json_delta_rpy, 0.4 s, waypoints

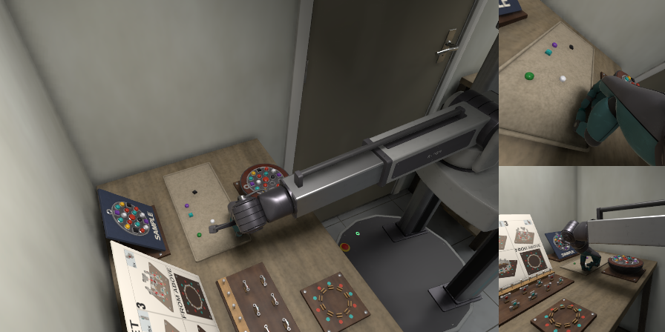R 748 -28 2, 0 0 -100, -9 -100 0, 0, tips 18 37 104, 19 58 104, 7 33 80, -8 30 72, -17 31 63. Base. Camera 882 548 828, -21 -69 -69, -96 29 0

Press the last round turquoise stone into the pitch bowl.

{"arm": {"position": {"x": -6.8, "y": -4.1, "z": 23.4}, "thumb": {"thumb_x": 0.0, "thumb_y": 2.6, "thumb_z": -1.7}, "index": {"index_x": -0.1, "index_y": -2.3, "index_z": -1.1}, "middle": {"middle_x": 0.0, "middle_y": 0.7, "middle_z": -3.1}, "ring": {"ring_x": 0.0, "ring_y": 0.0, "ring_z": -4.0}, "little": {"little_x": 0.6, "little_y": 0.5, "little_z": -1.4}}, "base": {"forward": -0.2, "left": 0.0, "turn_left": 0.0}}
